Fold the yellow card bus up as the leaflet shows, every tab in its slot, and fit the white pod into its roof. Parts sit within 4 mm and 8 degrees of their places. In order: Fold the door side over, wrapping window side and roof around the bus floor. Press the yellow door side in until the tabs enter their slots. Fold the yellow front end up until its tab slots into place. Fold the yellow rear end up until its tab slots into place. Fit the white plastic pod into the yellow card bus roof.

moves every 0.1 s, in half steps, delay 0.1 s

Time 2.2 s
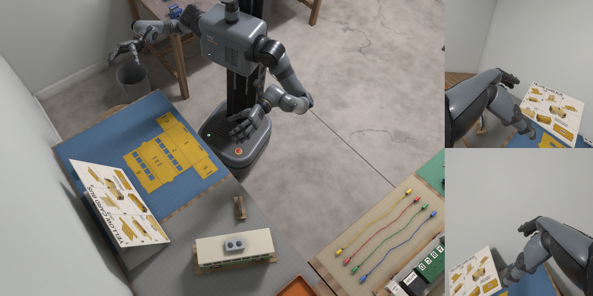C560 R383794530502518402404473493096t517487622i529606624m506607625r482607621e437841646 L505786438411538476492538592096t517513622i529394624m506393625r482393621e591844512

hold
R500496500 L500496500
R500486500e500486500 L500486500e500486500
R500472500e502470502 L500472500e500470502
R500458500e500460500 L500458500e500460500
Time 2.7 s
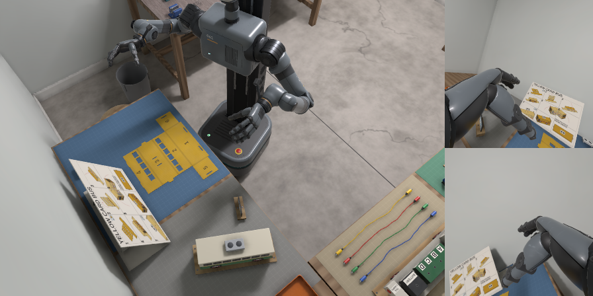C560 R383790530502518402404473493096t517487622i529606624m506607625r482607621e437838646 L505783438411539476492538592096t517513622i529394624m506393625r482393621e591841512

R500450500e493458497 L500450502e501454492
R500450500e493458497 L500450500e501454492
R500454500e496458499 L500454500e499456496
R500456500e500458500 L500458500e500458498
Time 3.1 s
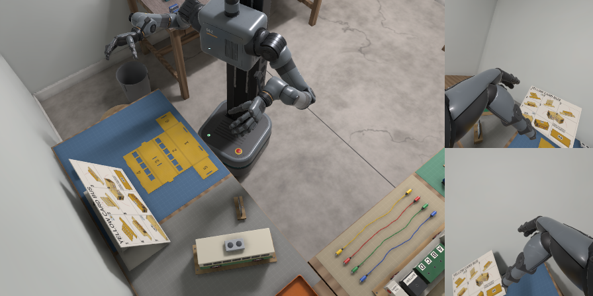C560 R383778530503519402404473492096t517487622i529606624m506607625r482607621e436829645 L505771438411539476492538592096t517513622i529394624m506393625r482393621e591831510

R500458500e502458500 L500458500e500458500
R500458500e502458500 L500458500e500458500
R500460500e502458502 L500458500e500458502
R500460500e502458502 L500460500e500460502
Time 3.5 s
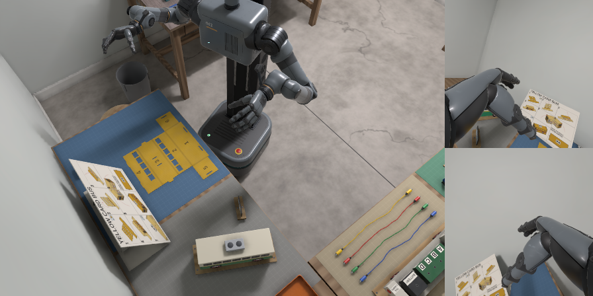C560 R383770530502518402404473492096t517487622i529606624m506607625r482607621e436819645 L505763438411539476492538592096t517513622i529394624m506393625r482393621e591822510

R500460500e502458500 L500460500e500460502
R500458502e500458500 L500458500e500458500
R500462500e504458501 L500462500e501460504
R500474500e511460504 L500474500e500466512
